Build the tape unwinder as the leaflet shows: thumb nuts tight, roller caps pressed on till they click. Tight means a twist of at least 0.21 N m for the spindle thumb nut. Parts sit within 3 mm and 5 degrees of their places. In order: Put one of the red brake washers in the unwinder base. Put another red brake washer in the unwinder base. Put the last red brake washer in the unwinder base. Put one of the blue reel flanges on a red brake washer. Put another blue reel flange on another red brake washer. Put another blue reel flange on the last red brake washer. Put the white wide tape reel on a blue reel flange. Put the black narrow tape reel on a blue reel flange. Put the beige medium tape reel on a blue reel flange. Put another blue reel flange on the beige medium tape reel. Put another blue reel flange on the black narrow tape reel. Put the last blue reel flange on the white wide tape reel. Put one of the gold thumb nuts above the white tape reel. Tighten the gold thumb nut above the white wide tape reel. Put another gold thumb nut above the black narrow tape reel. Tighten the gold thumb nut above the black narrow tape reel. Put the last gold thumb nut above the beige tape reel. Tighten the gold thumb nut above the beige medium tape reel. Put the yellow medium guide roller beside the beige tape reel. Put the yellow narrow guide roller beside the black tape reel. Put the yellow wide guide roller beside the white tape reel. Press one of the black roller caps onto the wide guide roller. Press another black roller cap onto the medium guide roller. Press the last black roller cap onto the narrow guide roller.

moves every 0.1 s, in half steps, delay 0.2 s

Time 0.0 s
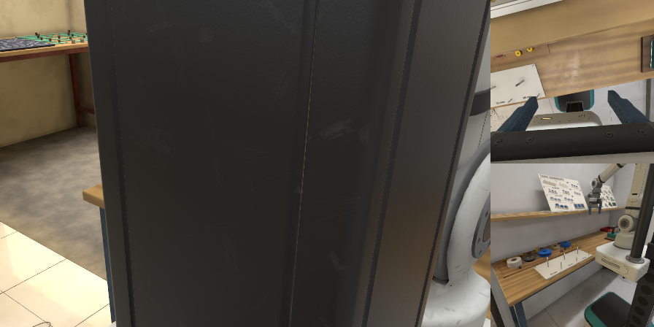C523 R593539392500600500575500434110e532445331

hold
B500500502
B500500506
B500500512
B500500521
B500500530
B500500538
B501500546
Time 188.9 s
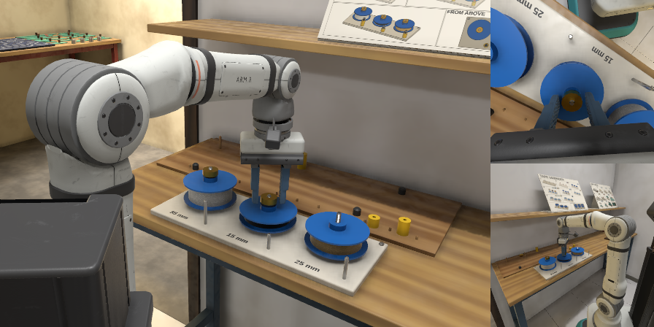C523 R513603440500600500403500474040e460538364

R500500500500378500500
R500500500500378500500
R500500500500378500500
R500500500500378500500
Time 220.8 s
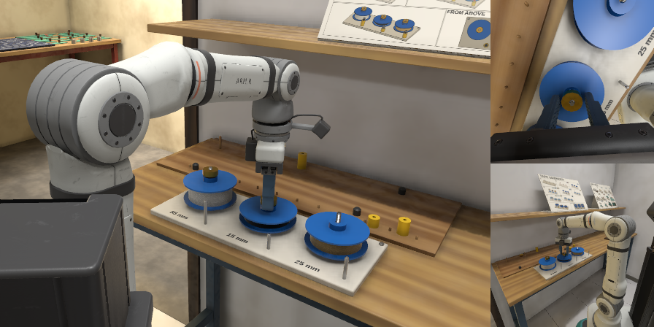C523 R513604440501600500506500400039e460538364

hold
hold
hold
hold
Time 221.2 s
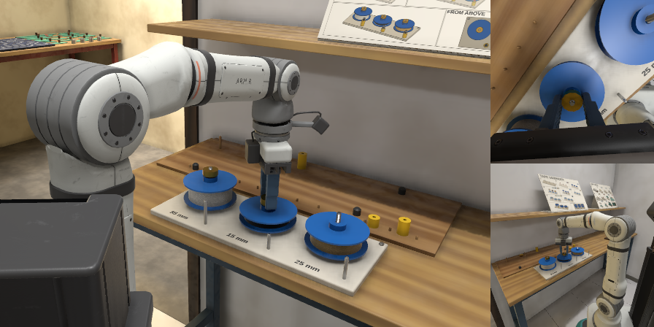C523 R513604440500600501518500402031e460538364

R500500500500520500500
R500500500500556500500
R500500500500580500500
R500500500500588500500
R500500500499590502500
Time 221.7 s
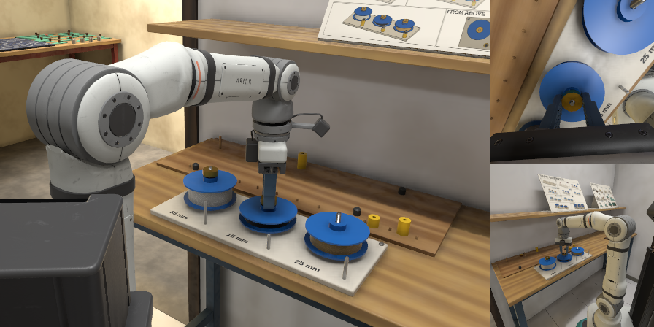C523 R513604440501600500485500401030e460538364

R500500500500594500500
R500500500500574500500
R500498500500538500500
hold
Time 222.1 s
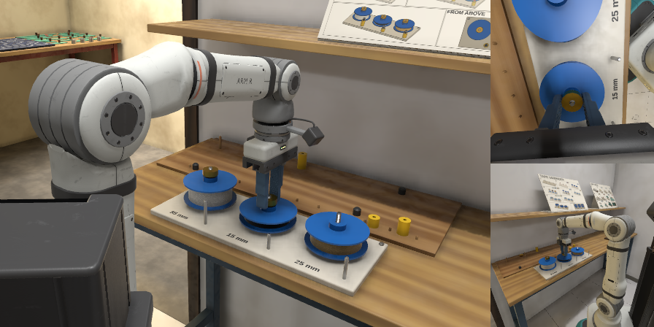C523 R513604441500600500431500427031e460538365

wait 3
R501498498
hold
hold
R501498498500534500500
R501498498500572500500
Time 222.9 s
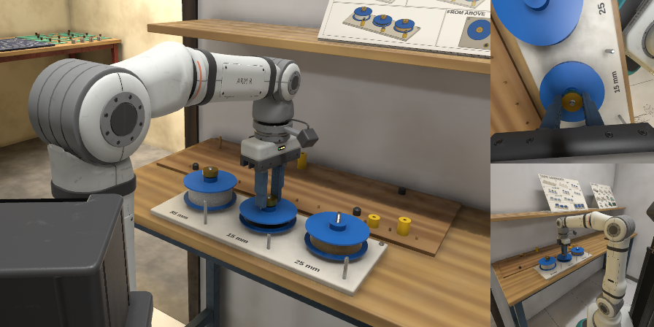C523 R513604440500600500427500431029e460538365

R500498500500588500500
R498498499500592500500
R500498500500592500500
R498498499500586500500
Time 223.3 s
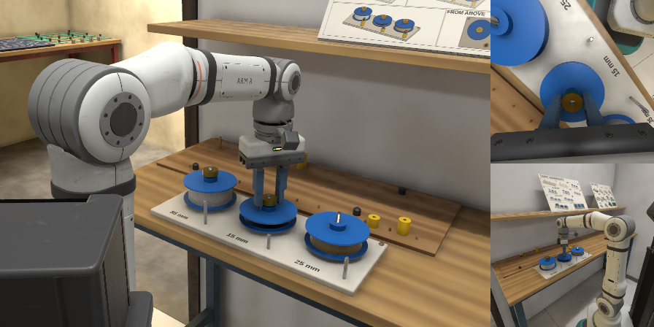C523 R513604440500600500402500481032e460538365

R498498499500554500500
R500500500500520500500
hold
hold
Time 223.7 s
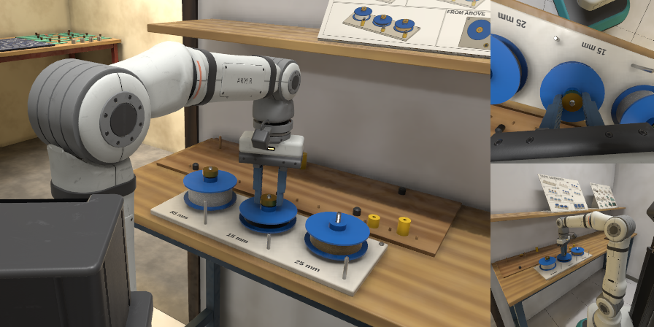C523 R513604440500600500402500521030e460538364

hold
hold
hold
R500502500
hold
hold
R500502500500502500510
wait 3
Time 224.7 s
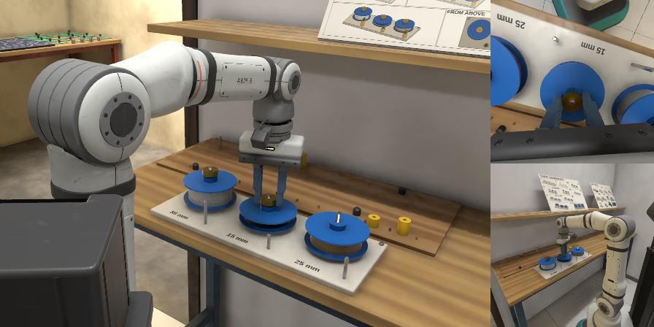C523 R513604440500600500402500521039e460538365

R500498500500474500500
R500498500500428500500
R500500500500394500500
R500500500500382500500
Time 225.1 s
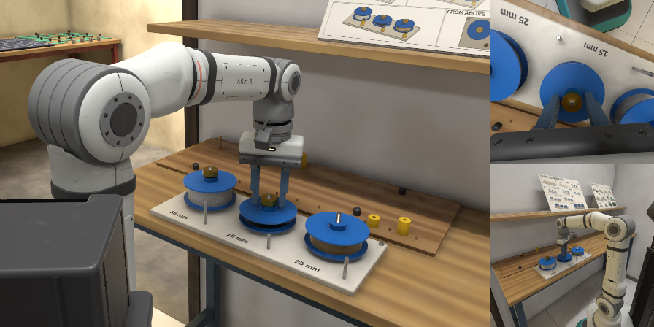C523 R513604440500600500400500498040e460538365

R500500500500380500500
R500500500500380500500
R500500500500392500500
R500500500500410500500
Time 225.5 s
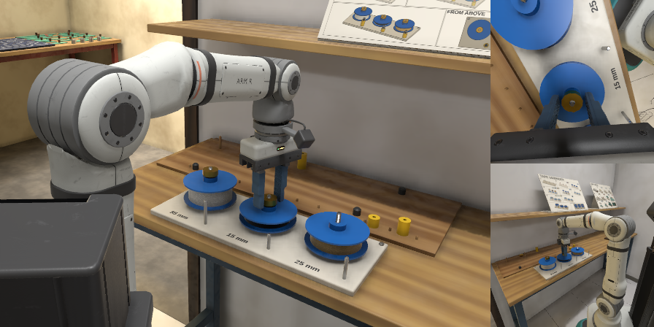C523 R513604440500600500437500423040e460538364

R500500500500438500480
R500500500500472500500
hold
hold
